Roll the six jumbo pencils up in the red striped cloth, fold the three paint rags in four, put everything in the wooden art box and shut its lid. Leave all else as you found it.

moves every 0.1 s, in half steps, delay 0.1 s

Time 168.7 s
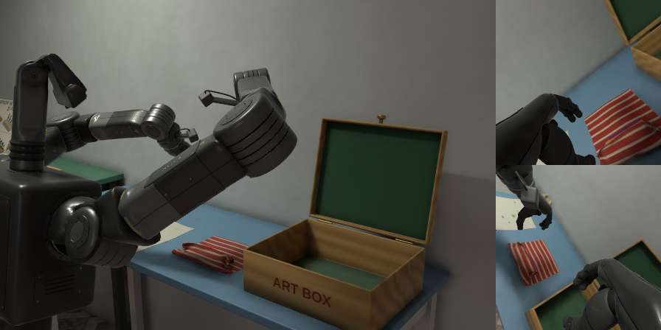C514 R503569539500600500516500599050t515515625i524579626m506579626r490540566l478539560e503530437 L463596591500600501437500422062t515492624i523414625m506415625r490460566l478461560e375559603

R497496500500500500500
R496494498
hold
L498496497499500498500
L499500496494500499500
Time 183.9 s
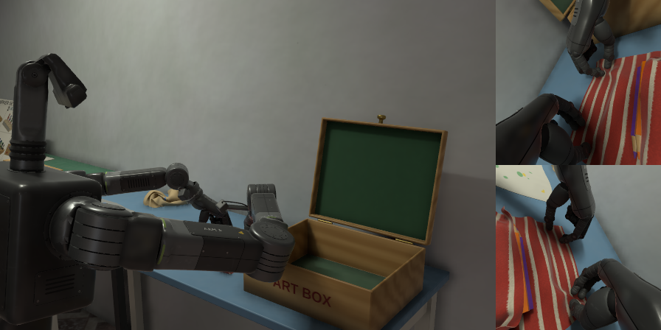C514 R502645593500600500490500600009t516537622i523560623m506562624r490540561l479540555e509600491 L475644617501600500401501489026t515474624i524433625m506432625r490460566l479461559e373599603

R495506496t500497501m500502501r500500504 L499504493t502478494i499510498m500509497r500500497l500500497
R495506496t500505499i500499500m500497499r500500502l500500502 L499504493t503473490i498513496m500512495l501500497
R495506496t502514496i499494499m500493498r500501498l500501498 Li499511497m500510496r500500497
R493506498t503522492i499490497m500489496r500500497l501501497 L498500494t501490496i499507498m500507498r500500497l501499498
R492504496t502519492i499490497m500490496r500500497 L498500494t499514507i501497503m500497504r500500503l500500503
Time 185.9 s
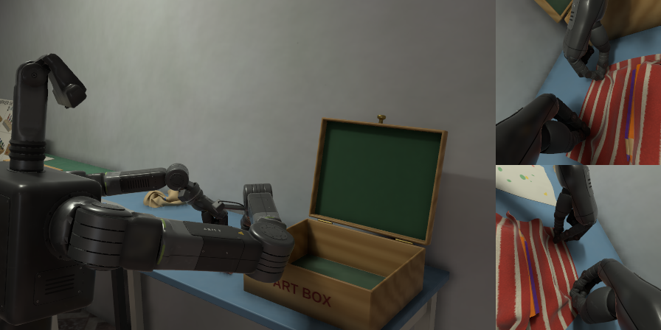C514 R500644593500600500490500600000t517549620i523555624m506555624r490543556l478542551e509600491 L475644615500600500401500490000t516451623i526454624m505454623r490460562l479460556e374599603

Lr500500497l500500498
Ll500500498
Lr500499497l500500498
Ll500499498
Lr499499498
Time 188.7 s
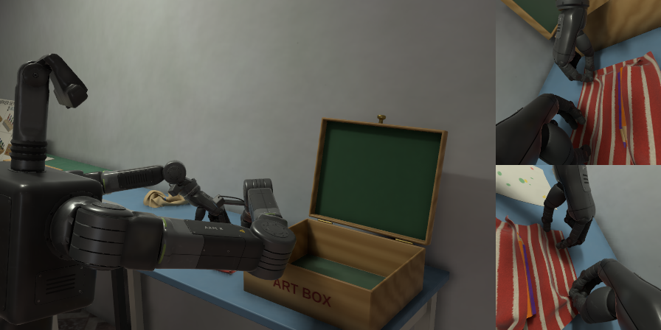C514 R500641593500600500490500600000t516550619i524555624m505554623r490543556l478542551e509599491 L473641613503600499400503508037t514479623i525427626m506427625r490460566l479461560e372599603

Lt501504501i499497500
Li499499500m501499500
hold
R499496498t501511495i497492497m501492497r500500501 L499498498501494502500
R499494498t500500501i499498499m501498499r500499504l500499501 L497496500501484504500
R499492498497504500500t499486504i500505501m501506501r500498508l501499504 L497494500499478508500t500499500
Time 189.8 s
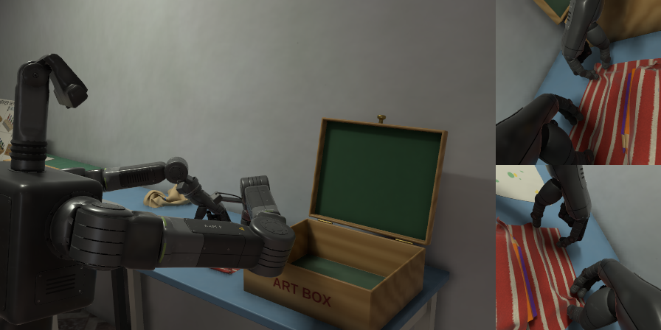C514 R500641592500600495500505600020t515529625i524563625m506564626r490541563l479540556e509597492 L472640614495600497401495488047t515484624i524422626m507422625r490460566l479461560e373596603

R501492494491518502500t500498500i500503500m500503500r500500502l500500502 L496494501497476510500
R501494494490520500500t500494500i500506500m500505500 L496494501497476510500e514484499
R499494496490520500500t500496500i500503500r500499501 L496494501499474508500i500501500m500501500
R499494496490520500500t500494500i500506500m500505500l500499501 L497494502500476510500
R501492494490518500500i500503500 L496496501499476511500
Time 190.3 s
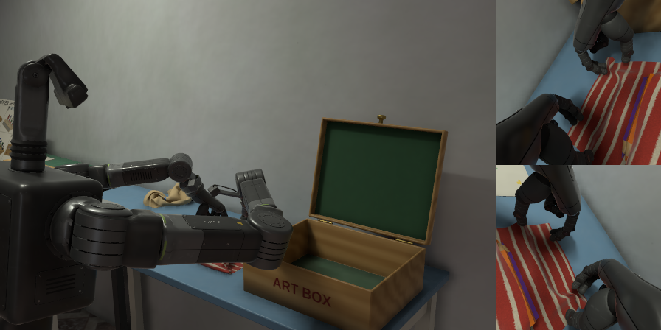C514 R500639591496599486518515597034t515522624i524571625m506571625r490540566l479540559e508594496 L471639614487599494407486466047t515484624i524422626m507422625r490460566l479461560e377593603

R501492494490518500500t500495500i500505500m500505500 L497494502497476510500
R501496494493514501500 L497498500499480506500
R499506496496508501500 L497506500501490504500
R499512498i500501500 L496514498
R499516498 L499514498
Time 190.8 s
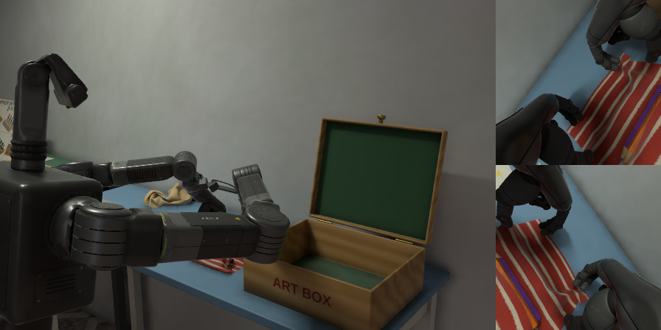C514 R501640589494598480529521593045t514517624i524577625m506577626r490540566l478539560e507594498 L470640615482598490415479452047t515484624i524423626m507423625r490460566l479461560e379592602

R499510498 L499510498
R499504498
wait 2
R499498498
R499500498 L499500498
R499502498 L499502498
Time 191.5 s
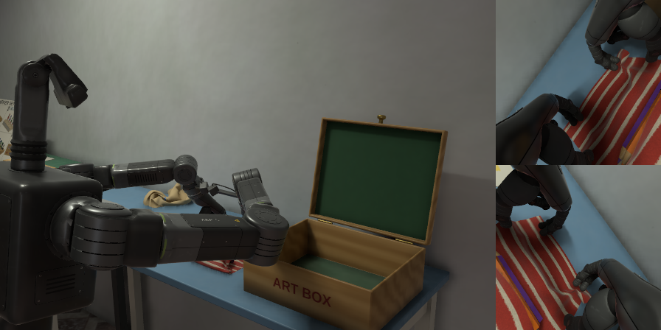C514 R501642590494598480529521593045t514517624i524577625m506577626r490540566l478539560e507595498 L470642615482598490414479453047t515484624i524423626m507423625r490460566l479461560e379593602

R499502498 L499502498
R498502497 L499502498
hold
hold
hold
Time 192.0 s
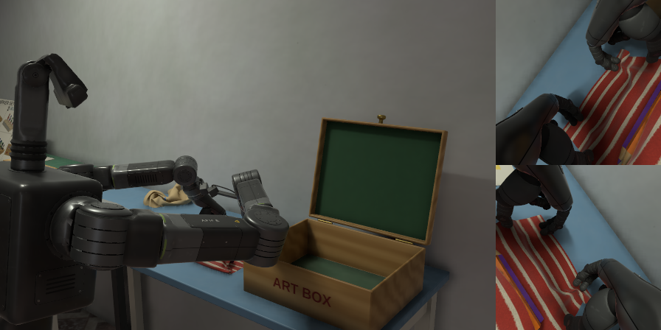C514 R501643589494598480529521593045t515517624i524577625m506577625r490540566l478539560e507595498 L470642615482598490414479452046t515484624i524423626m507423625r490460566l479461560e379593602

R502498499
R504500502 L500500503
R505500506 L502500506i500499500
R506502508i500501500 L506502508
R507502509 L509502511
R509502511m500501500 L509502511
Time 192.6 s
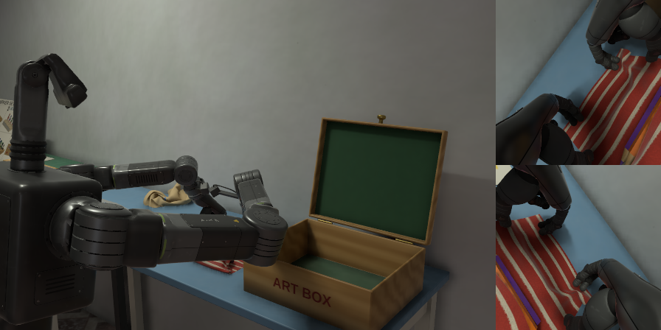C514 R502643591494598480529521593045t515517624i524576625m506577625r490540566l478539560e506595499 L471642616482598490414479453046t515484624i524424625m507423625r490460566l479461560e380593602

R509504511i500503501 L509502511i500497500
R509504508m500502500 L507504509m500499500
R508504507i500504501 L507504509i500496500
R508504507i500505500 L506502508
R505504506i501506500 L503502508i501495501
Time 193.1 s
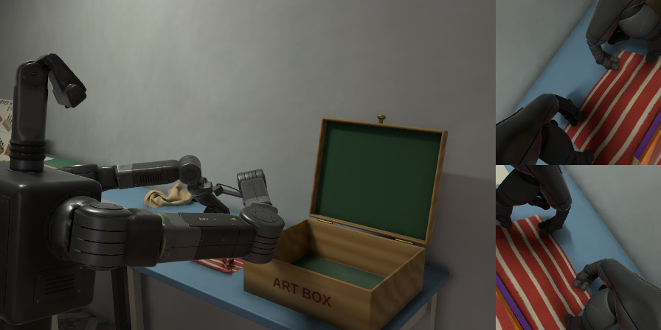C514 R504643593494598481529520593044t515517624i523574625m506577625r490540566l478539560e504595501 L473643618482598490414480453045t515484624i523425625m507424625r490460566l479461560e383593601

Li501495501m499498501
Ri501506501m500502501
Ri501506501 Li500494501m499498500
Ri500506501 Lm500498500
Ri500506501 Lm500498500
Lm501500500
R500506497504500499500 L497506500502500496500
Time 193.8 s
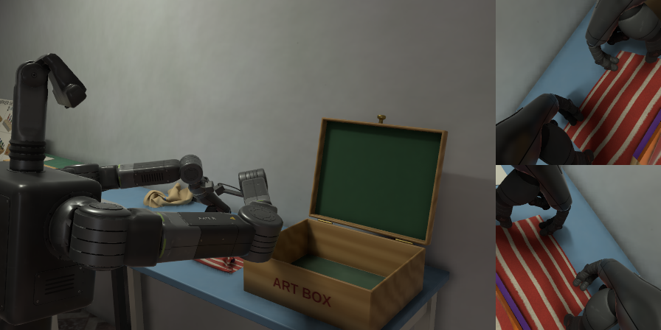C514 R504643594494598481529520594046t515517624i523577626m506578625r490540566l478539560e504594502 L474642619482598490414480453047t515484624i524423625m506422625r490460566l479461560e384593600

R499508496510500497500i501506500 L496506498505500491500i500495500
R499508493514500495500 L494508499507500487500
R498508494514500495500 L493506498507500487500
R498506494515500496500 L493506498507500487500
R498506494515500496500 L496506498507500487500
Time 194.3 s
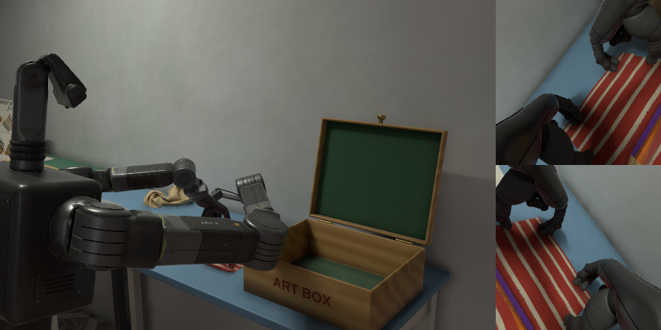C514 R505643594497600491529509595047t515517624i524579625m506578625r490540566l478539560e506597497 L474643619492600495413491452048t515484624i524421625m507422625r490460566l479461560e379595602

R498506494515500496500i500502500 L496506498507500487500
R498506494516500495500m500500501 L495506496507500487500
R496506495512500496500i500499500m500500501 L495504496507500489500i501499500
R498504497i500501500
Rt500499500i500496500m500500499 Li500503500
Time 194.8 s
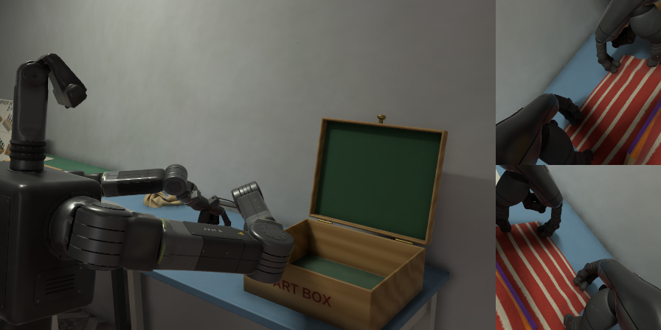C514 R504644594501600503529497596048t514517624i524581625m506578626r490540566l478539560e509600491 L473644619503600502412503452048t515484624i524419625m507422625r490460566l479461560e372599603

Rt501499500m500499499 Li499503500
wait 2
R499506498 L499506498i500501500
R499508498
Rt501500501
L499508498
hold
Lt500499500
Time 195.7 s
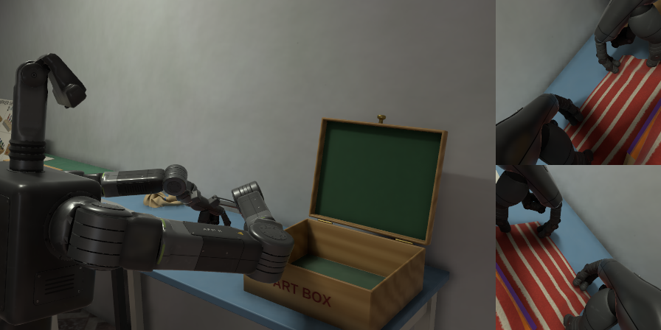C514 R505644594501600503529497596046t515516625i524578625m506577625r490540566l478539560e509600491 L474644619502600501412503452046t515484624i524423625m507422625r490460566l479461560e372598603

Lt501499500
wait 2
R498510497t502500500
R498510497500500500500 L500508500500500500500
R499510498498502501500 L500510500498500501500
Lt501499501
R497510500497500500500 L498508501500500503500
R499510498497500500500t502499500 L497510500500500503500
R499510498498500501500 Lt502499500
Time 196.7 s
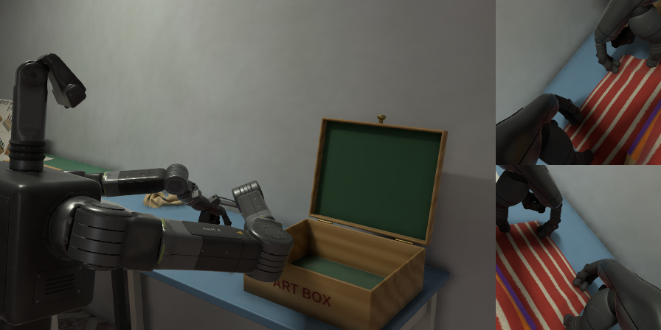C514 R505644594500600500530499595046t515517624i524578625m506577625r490540566l478539560e508600492 L474644619500600500412500452047t515484625i524423625m507422625r490460566l479461560e373598603

R498510497498500501500 L497510500500500500500
hold
Lt501498500
Rt501500500 Lm499500500
Rt501501500i499499500m500499500 Li500501500m499501500
Rt500508499i499496499m500496499 L498510497t501491499i500504500m500504500
R495510496t501522496i499489499m500490498r500500498l501501498 Lt502477496i499511499m500510498r500499498l500500498
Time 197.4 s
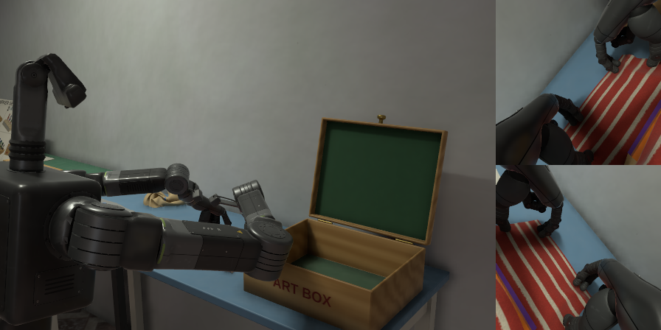C514 R505644594500600500530500595045t515517624i523577625m506576625r490540566l478539560e508600492 L474644619500600500412500452045t515484624i524423625m506424625r490460566l479461560e373598603

R494510495t503534491i499483497m499485496r500500497 L496510495t503465490i498517496m500516495r500500497l501500497
R494510495t503532489i499483496m499485495r500500497l501501497 L495508494t503468489i498518496m499516495r500500497
Rt502518493i499486497m500488497r500500497 L492508493t501483494i499513497m500511497r500500497l501499497
R497508492t498477508i501507503m501507504r500500502l500500502 L492506496t499500502i500506500m500503501l500500498
R497508492t497469510i501510504m501512506r500501503l500500502 L492508496500500503500t499506503i500504500m500499502
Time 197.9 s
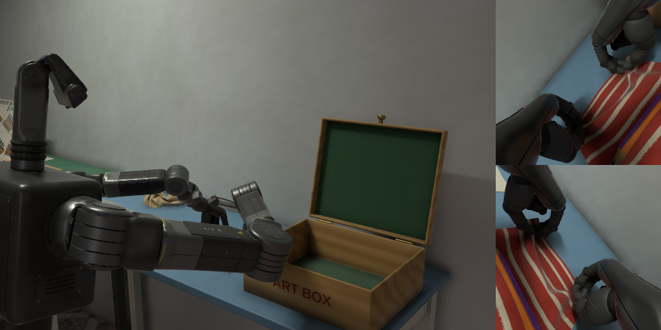C514 R503645594500600500530500596000t518550616i523561623m506558621r490540562l479540556e508600492 L474644618501600500412501452000t518450616i523438623m506441621r490460562l479460556e373599603

R495510491t497475507m500508504 L494510495t498513505i500500501m500496503r500500502l500500502
R497514492t499491502i501508502r500500502l500499501 Lt498519506i501494502m501493503r500499504l500500503
R497516492t500499501i501503501l500499501 L495510496i501495503m501495503r500500504l500500503
R495514494t500501500i500501500 L495510494i501494503m500496502
R495514494t501509499i500496499m500497499r500500499 L495512494t500508502i501494502r500500502l500500502
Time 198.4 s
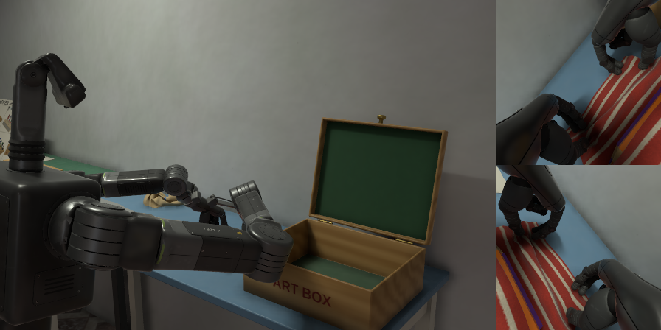C514 R503644593500600501530499595027t515527624i524569626m506568625r490540566l479539559e508600492 L473644617501600500412501452015t515467623i523438625m506436625r490460565l479461558e373599603

Rt502516496i499491498m500493498r500500497l500500498 Li501494501m500498501
R496514495t503524492i499487497m500489496l501500497 L496514495t500506501i502494501m500498501
Rt503521492i499489497m500491496r500500497 Li502494501
Rt501506498i499495499m500496499r500500497l501501497 Lt500507502
Rt500498502i500500501m500500501r500500497
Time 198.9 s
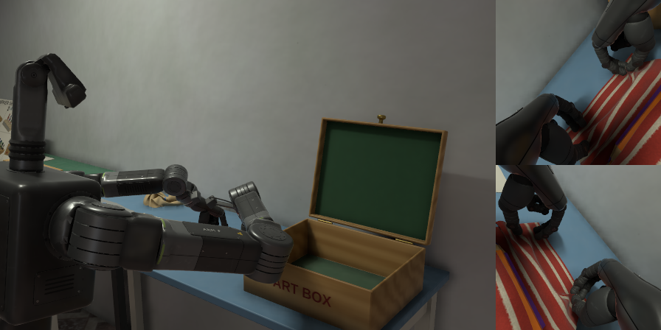C514 R502645593500600500530500595000t517546619i523558623m506558622r491540562l479539556e508601491 L473644617501600500412501452021t515471624i524435625m506435625r490459566l478461560e372599603

R499508496t499496502m500501501l500500498 Lt500509502i500493501m501495501
R499502496t499492503i500503501m500504501r500500501l501500501 L496508498i500493501m501495501
R499496496t499487503i501506501m500506502r499501503l500500502 L496500498t501512501i500493501m501493501
R499484496t499481503i501511502m500510502r499500504l500500502 L496490498t501513500i500493500m500493500
R499474496t500489502i501507502m500504502r500501503l500500502 L496480498
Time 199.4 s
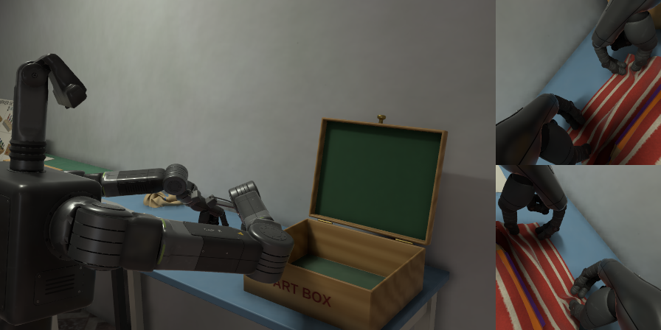C514 R502644592500600499530501595018t515532623i524564625m506565625r490540563l479540557e509600491 L473644617500600500412499452038t515480625i524427626m507428626r490459566l478461560e372598603

R501464494497502500500t500490501i500508501m500507501r500500502l500500502 L495470496500498503500t500502500i499496500m500495500
R500466490496504501500t500497500i500502500m500502500r500500502 L491470495498496504500t500499500i499499500m500497500
R496476488t500493500i500507500m500507500l500500502 L490480490t500499500
R492490486t500498500i500501500m500501500 L490490490t500502500i500498500m499498500
R490498487t500494500i500506500m500506500 L489496489t500503500i500497500m500497500
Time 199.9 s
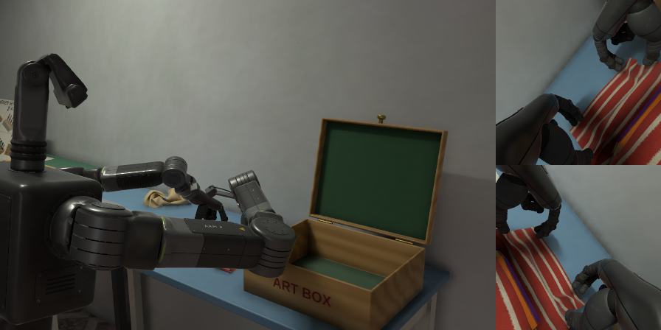C514 R502638590499600498532502595036t515522624i524573626m506572626r490540566l479540559e510597491 L471639616498600499413498450044t515483625i523424626m507423626r490459566l478461560e372596604

R490498487t500497500i500502500m500502500 L489498489
R490498487t500492500i500507500m500508500 L489500489t500504500i500496500m500496500
R491498489t500498500i500502500m500502500 L491500489t500503500i500498500m500498500
R494502492t500494500i500506500m500506500 L494500492t500505500i500496500m500496500
R495504494t500494500i500506500m500506500 L495502494
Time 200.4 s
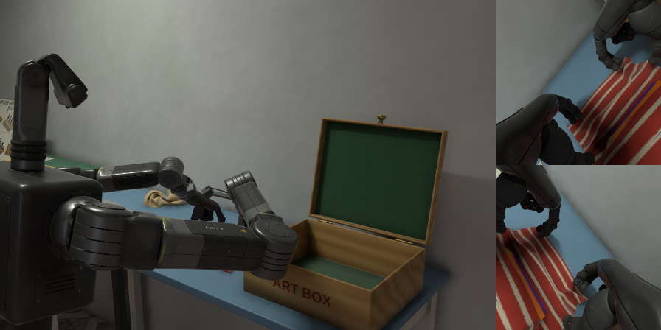C514 R500638588499600498532502595048t515515624i524578626m506579626r490540566l479540560e510598489 L469638613498600499413498450054t515488625i523419626m507419626r490459566l478461560e370596604

R498504497 L498504497
R499502498 L498504497
L499502498
hold
hold
R497500500t500499500 L502498499
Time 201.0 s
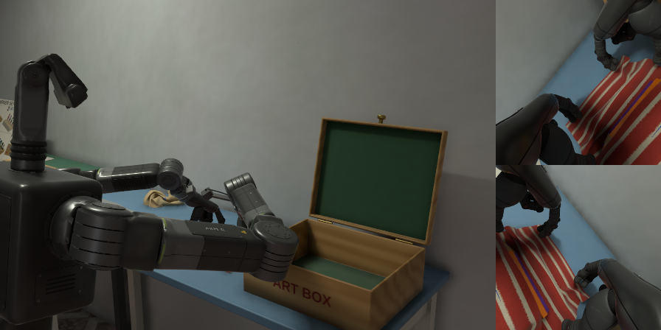C514 R500639587499600497532503595060t515510624i524584626m506584626r490540566l479540560e511598489 L469639613498600499413497450059t515491625i523416626m507416626r490459566l478461560e369597604

R497502500502500499500i500501500m500501500 L504498502i500499500m500499500
R497506500 L508498507
R497508500 L509500508500500497500t500501500i500499500
R497508500 L508502507
R497508500 L506504505
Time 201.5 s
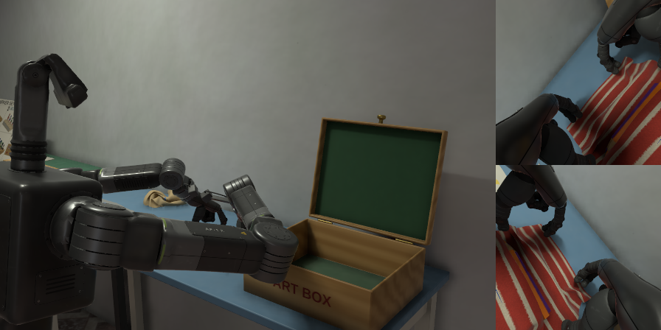C514 R500640588500600498532502595062t515509624i524585626m506585626r490540566l479540560e510599489 L471640615499600499413498451061t515491625i523415626m507415626r490459566l478461560e371597604

R499508498502500499500 L505506504
R499508498 L501510502
R500508497 L500512500
R500506500 L499510498
R499504498 L499506498
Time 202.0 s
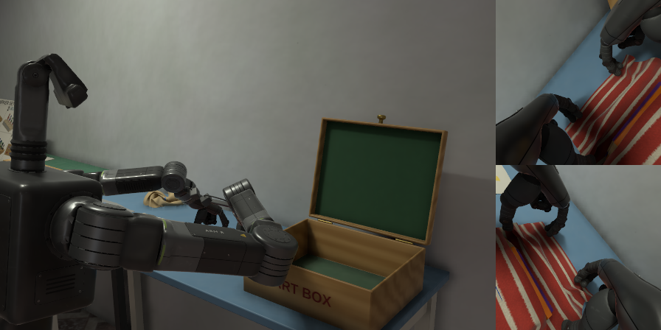C514 R500643588500600499532501595062t515509624i524585626m506585626r490540566l479540560e510600488 L471642615499600499413498450061t515491625i523415626m507415626r490459566l478461560e371598604

R497502500 L499504498
hold
hold
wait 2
R499500498 L499500498
R499502498 L499504498
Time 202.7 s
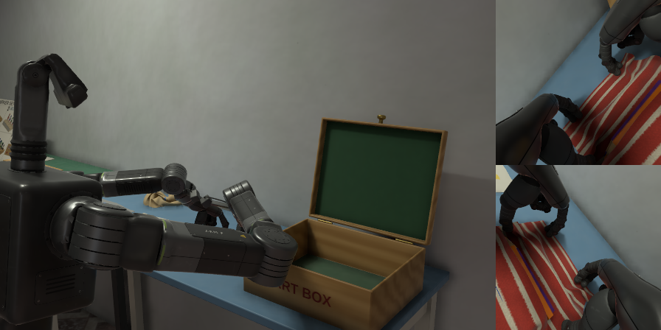C514 R500643588500600499532501595062t515509624i524585626m506585626r490540566l479540560e510601488 L471643615499600499413498450061t515491625i523415626m507415626r490459566l478461560e371599603

R499504498 L499506498
R499506498 L499506498m500499500
R499506498 L499508498500500500500
R499508498
Li500499499m500498500
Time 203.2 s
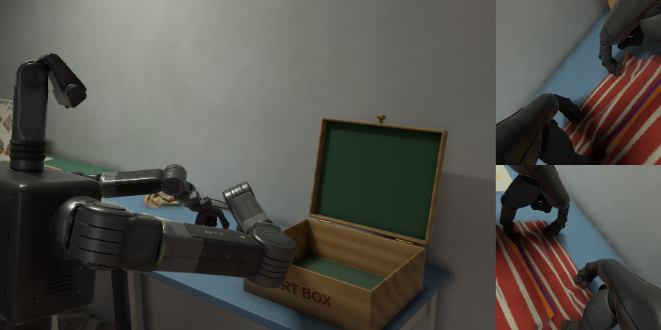C514 R500644588500600500532500595061t515509624i524585626m506585625r490540566l479540560e510602488 L472644615500600500413500450061t515491625i523416626m506416625r490459566l478461560e371599603

hold
Rm500501500 Lm500497500
Ri500501499
hold
Rt501505500i500498500m500498500 Li500502501m500500501
Rt501515499i499493500m500493499r500500497l500500498 Lt501486499i500508500m500507500r500500498l500500498
R499506498t502525497i499488500m500488499 L499506498t502471495i499515499m500514498r500500497
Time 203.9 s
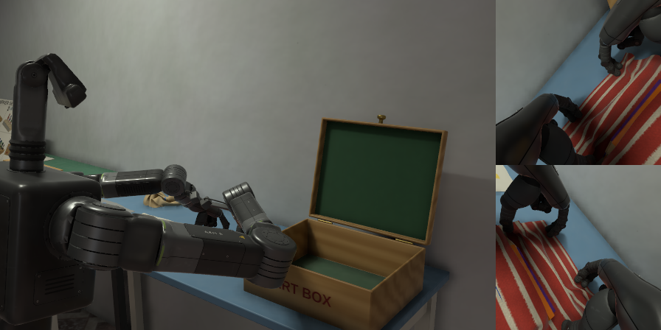C514 R500644588500600500532500595056t515512624i524583625m506582624r490540566l479540559e510602488 L472644615500600500413500451057t515489625i523417625m506417625r490459566l478461560e372599603

Ri499489499r500500497l501500497 Lt503463491i499521497m499519496l501500497
Rt500511498i500490499m500493499r500500497 Lt502474493i499518498m499516497r500500497
Rt499501500m500495500r500500497l501501498 L497506500t500494499m500509500r500500497l501499497
Rt499496501i500495500r500500497l500500498 Lt498506503i500505500
R502506496t500495501m500499501r500500497l500500498 L497506500t498509504i500502501m500501502r500500497l500500498
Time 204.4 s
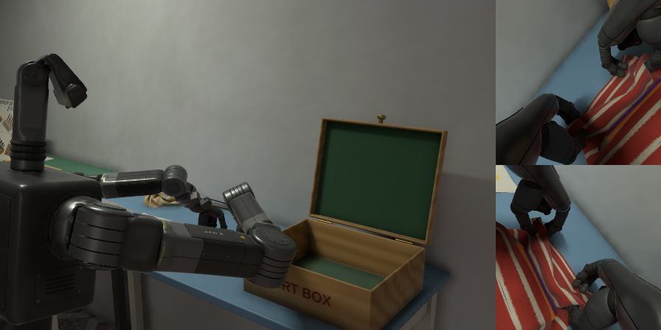C514 R499644589500600500531500595026t516531622i524574624m506570624r490540561l479540556e510602488 L472644615500600499413500451004t517457619i523437623m506437622r490459562l479460556e372600603

Rt500496502r500501498l500500498 Lt499508503l500500498
Rt500497501l500501499 Lt499506502m500500501r500500497l500500498
Rt500497501i499498501m500501501r500501500 Lt500505502i500499501m500498501r500500499
Rt500493501i500501501m500504501r500500502l500500502 L497508500t500510502i501492501m501492501r500500502l500500502
R500508497t500489501i500505501m500508501r500498503l500499504 Lt500516501i501485501m500486501r500500504l500501506
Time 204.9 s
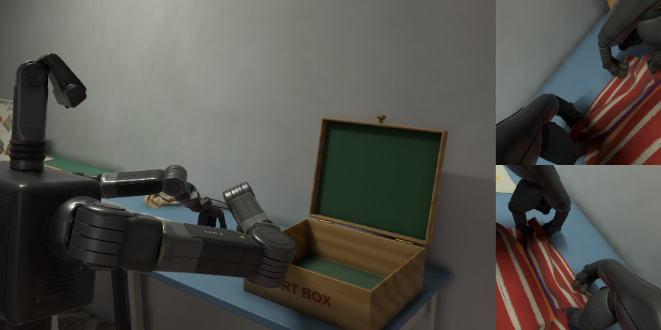C514 R499644589500600500531500595033t515525624i524573625m506571625r490541560l478541554e509602489 L472644615500600499413500451017t516469623i523437624m506435624r491460559l479460553e372599603

R500508497t500490500i500506500m500508500r500499506l500500503 Lt499517501i501483501m500485501l500501505
Rt500491500i500507500m500507500l500500502 Lt499515501i500485501m500488501l500501504
Rt500493500i500506500l500500502 Lt500510501i500488501m500491501r499500502l500500502
Ri500506500m500503500 Lt500507500i500491500m500493501
R500506497t500497500 L497508500r500500502
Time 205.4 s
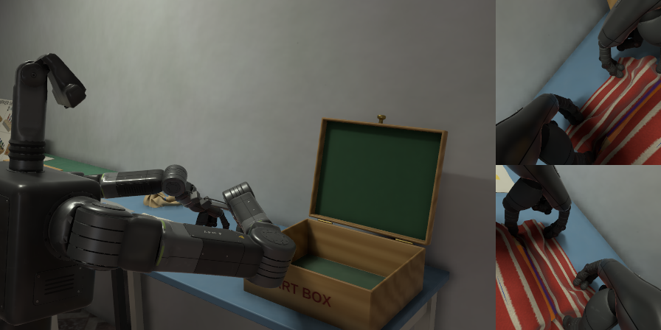C514 R499644589500600500531500595050t515513624i524578625m506579625r490540565l478540558e509602489 L472644615500600500413500451053t515487625i523420625m506420625r490460563l478461559e372599603

Rt500505500i500499500m500499500l501499501 Lt501492499i500502500m500501500r500500502
Rt501518498i499491499m500493499r500501499l501499499 Lt502475497i499512500m500509499r500499500l501500498
R502506499t502533493i499483498m500486497r500500497l500500498 Lt503461491i499520498m500516497r500500497
Rt503538487i498479496m499482495l501500497 Lt504461486i498523496m500519495r500500497l501500497
Rt502525491i499484497m499486496r500500497 L496506498t502477491i499518496m500515496r500500497
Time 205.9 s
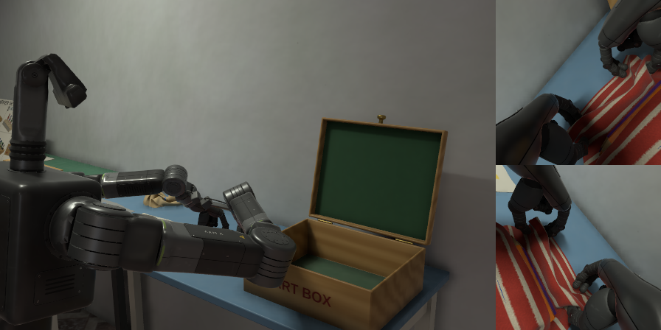C514 R500644589500600500531500595018t516537620i523569624m506570623r490540564l479540557e509602489 L473644616500600500413500451013t517459619i523430624m506432623r490459563l479461558e372599603

R499504496t500505500i499491499m500493500r500500497l501501498 L497504500t500497500i499509498m500507499r500500497l501499497
Rt499492506i500497501m501500503l500500498 L497504500t498508505i500503500m500500502
R500506497t498490506i500498501r500500497l500500498 Lt498511507i500501501m500498503r500500497l500500498
Rt499491504l500500498 L497506500t498511506m500497502l500500498
Rm500500501r500501497l500501498 L497508500t499508504m500498502r500499497l500500498
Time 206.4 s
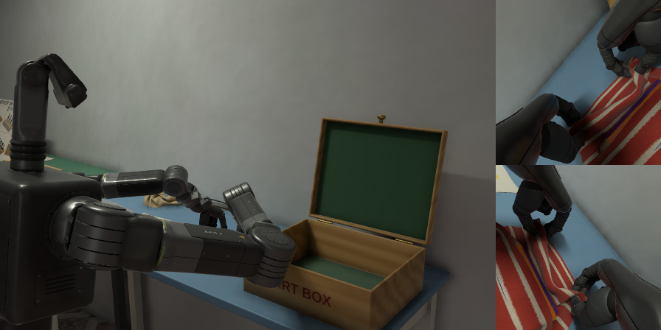C514 R499645589500600500531500595005t516542621i523560624m506562623r491540560l479540554e509602489 L473644616500600499413500451003t516456620i523439623m506439623r490460559l479460554e372600603

Rt500496502i501500501r499501499 Li501500501m500500501r500499499l500499498
Rt500496502i501501501m500500501r499502500l500501500 Lt500503501i501499501m500499501r500498500l500499500
Rt500496501i501502501m500502501l500500501 Lt500504501i501497501m500498501r500499501
Rt499491501i500507501m500506501r500500503l501499502 Lt500510501i500493501m500494501r500501502l501501502
Rt499485501i500512501m500510501r500499504l501498503 Lt499516502i500489502m500490502r500502506l501501505
Rt499485501i500513501m500510501l500499506 L497508500t499516501i500488501m500489501r499500505l500500504
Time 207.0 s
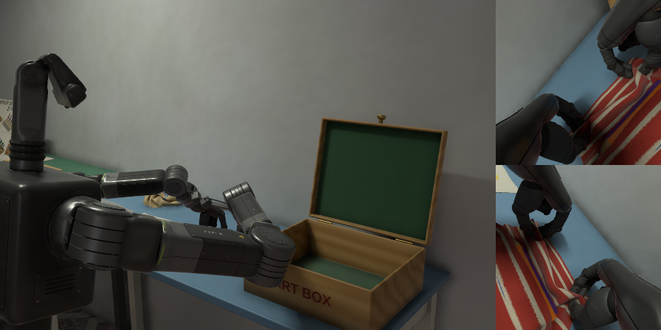C514 R499644589500600500532500595012t516535623i523561624m506563624r490542559l479540554e509602489 L473644616500600500413500451011t516463623i523438624m506437624r490458559l479460553e373600603

Rt500486501i501511501m500509501r500500502 Lt500514501i501489501m500491501r500500504l500500503
R500508500t500490501i501509501m500507501r500500502 Lt500511501i501491501m500493501r500500502l500500502
R500508500498500501500t500492501r500500502 Lt500508501i501493501m500495501r500500502
R500508497i501506501m500504501r500500502 L499508498m500496501r500500502l500500501
Rt501505500i500499500m500499500r500500502 Lt500494499i500501500m500501500l500501501
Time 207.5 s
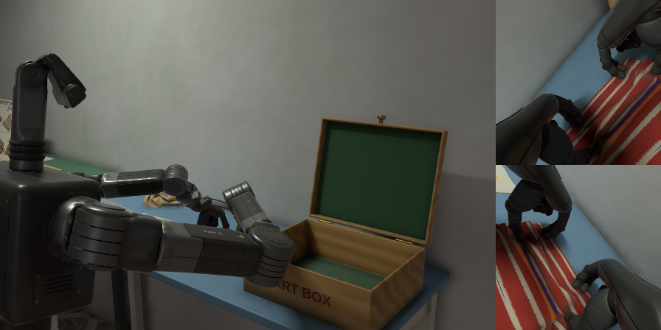C514 R499644589500600500532500595040t515519624i524574625m506574625r490541564l478539559e509602489 L473644616500600500413500451040t515481624i524426625m506426625r490459565l479460559e373599603

R500508497t502522496i499491498m500491498r500500499l501500498 Lt502479496i499509499m500508498r500500499l500500499
R499506498t503536489i498483496m499484495r500500497 Lt503464489i498516496m500515495r500500497l500500497
Rt504538485i498481495m499482494l501500497 L496506498t504463485i498520495m499518494l501500497
Rt503523490i499486497m500487496r500500497 L496504498t503476489i499515496m499514496r500500497l501499498
R500502497t501506499i500492499m500495500r500500497l501500498 L496502498t501494499i500507499m500505500r500500497l501499498
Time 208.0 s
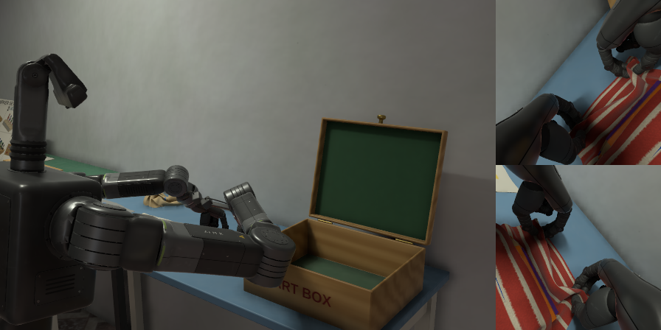C514 R500645590500600499531501595000t517549616i522561622m506560621r490541563l479539557e509602489 L473645616500600499413499451000t517451616i522439622m506440620r490459563l479461557e373600603

R499504498t500499502i500494500m500498501l500500498 L499504498t499500502i500505500m501501501l500500498
Rt499495503i500496500m500500501r500500497l500500498 L499506498t498505504i500503501m501499502r500500497l500500498
Rt498494504i500498500m500501501l500500498 L499508498t498508504m500499502l500500498
R500508497t499493503m500501501r500501497l500501498 Lt498508504i500501501m500499502r500499497l500499498
Rt499494502i500501500m500501501r500500499l500500499 Lt499506502m500498501r500500499l500500499
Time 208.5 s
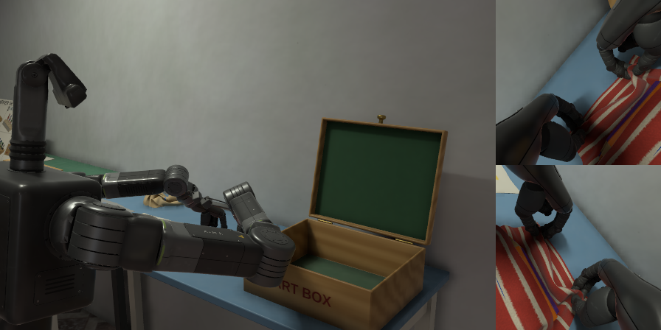C514 R499645590500600500532500595000t516544621i523559624m506559623r490540558l479540554e509602490 L473644616500600500413500450000t516456621i523442624m506441623r490459559l479460553e373599603

Rt499491502i500504501m500504501r500500502l501500502 Lt499509502i500495501m500496501r500500502l500500502
R499506498t499487503i500508502m501507502r500499507l501499506 Lt500513502i501492501m500493501r500501504l501501506
Rt500487502i501508502m501508502r500500505l500499505 Lt500513502i501491501m500493501l500501505
Rt500487502i501509502m500507502r500500503 Lt500510502i501491502m500493502l500501504
Rt500490501i501507501m500505501r500500502l500500502 Lt500509502i501492502r500500502
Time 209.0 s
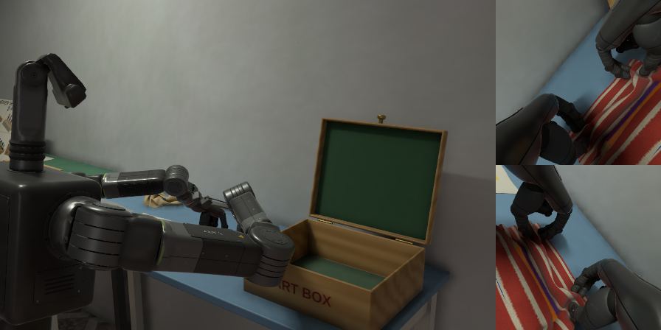C514 R499644590500600500532500595018t515531623i523563625m506565624r490540563l479539558e509602490 L473644616500600500413500450018t515469623i523437624m506435624r491460562l479461558e373599603

Rt500492501i501506501m500504501 Lm501496501
R500508497t500494501i501505501m500504501r500500502 L497510500t499507501i500494501m501496501r500500502
Rt500505500i500499500m500499500 L499510498t499504501i500497501m501499501r500500502
R499508498t502521494i499491498m500491497r500501499l500500498 L499508498t500499500i500498500r499500502
R499506498t504535487i498484495m499484494r500500497l501500497 Lt501488497i500505499m499505498r499499500l500500499
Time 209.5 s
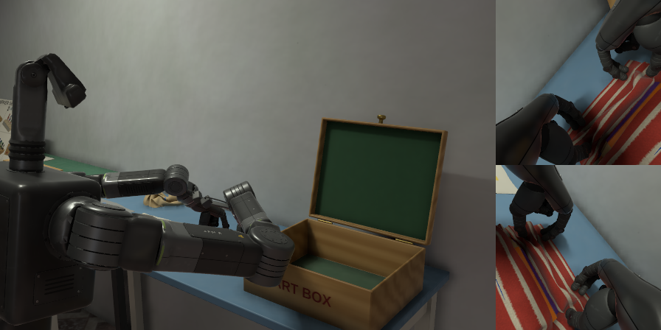C514 R499644590500600499531501595025t515527624i524567625m506567625r490540566l479539560e509602490 L474644616500600500413500450027t515474625i523433625m507432625r491460565l479461559e373599603

Rt504535484i497482494m499483493 Lt502478494i499510498m499509497r500500497l501500497
Rt502516493i499491497m500491497r500500497l501501497 Lt502476492i499511497m499510496
Rt500509497i499494499m500496499r500500497 L496506498t501486495m500506498r500500497l501499497
Rt499503500i500496500m500498500l500500498 Lt500499500i500502500m500501500r500500497l501499498
Rt499500501i500497500m500499500r499500497l500500498 Lt500504502i500500501m500498502l500500498
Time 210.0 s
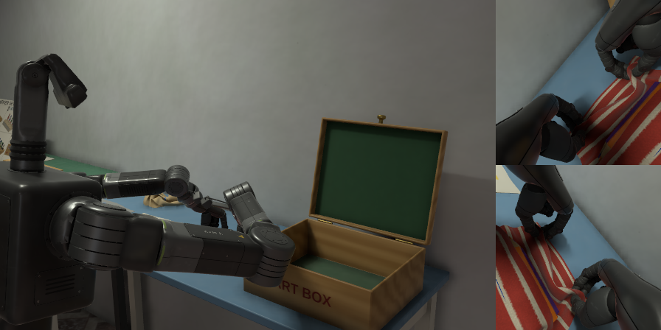C514 R499645590500600499531501595000t517545620i523559624m506557622r491540561l479540555e509602490 L474644616500600499413499450000t516454619i523441623m506442622r490460562l479460556e373600603

Rt499497502i500498500m500500501l500500498 Lt499506503i500499501m500497502r500500497l500500498
Rt499496502i500499500r500501497l500501498 Lt499506503l500500498
Rt499496502i500500501m500501501 Lt499505502r500499499l500499499
Rt499496501i500501501r500502500 Lt500504501i501498501m500499501r500498500
Rt499497501r499501501l500500501 Lt500503501r500499501l500500501
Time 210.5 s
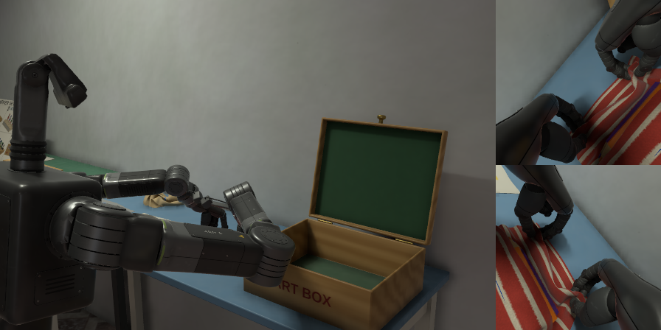C514 R500644590500600499532501595002t516541622i523557624m506558624r490541557l479540552e509602490 L474644616500600499413499451005t515460622i523442624m506440624r490460558l479460553e373599603

Rm500500501r500500503l500500502 Lt500503501r500500502l500500502
Rt500498501l500499503 Lt500503501i500498501r500500503l500500503
Ri501502501m500501501r500499503 Lm500498501
Rt500497501r500500503l501499502 Lr500500502l501501502
Rt500502500i500499500m500499500l501500502 Lt501494498i500502500m500503499
Rt500508498i500497499m500496499r500500499l500501500 Lt502480492i499509497m500509496r499500500l500500499
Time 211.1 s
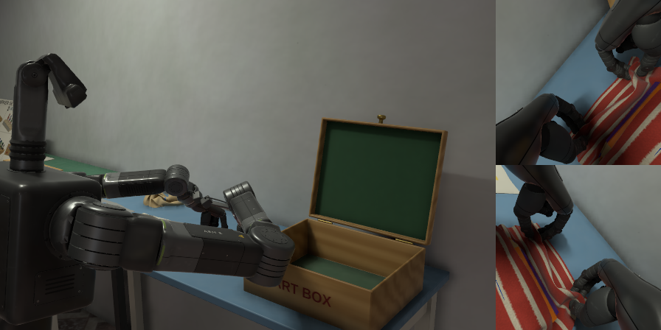C514 R500644590500600499532501595005t516538623i523557625m506558625r490541562l479539556e509602490 L474644616500600499413499451008t515463623i523441624m506439624r490459562l479460556e373599603

Rt501511496i499495498m500494498r500500497l500501498 Lt504468484i498515494m499515493r499500497
Rt501507497i500496499m500496498 Lt504472484i497515494m499514493l500500498
Rt501509497i499495499m500496498r500500497l500501498 Lr500499497l501499498
Rt502521490i498489496m499490495r500501498l500501498 Lt504472483i497516493m500511494r500499497l501499498
Rt505533481i497483492m499484491 Lt505471483i498517492m501512494l500499498
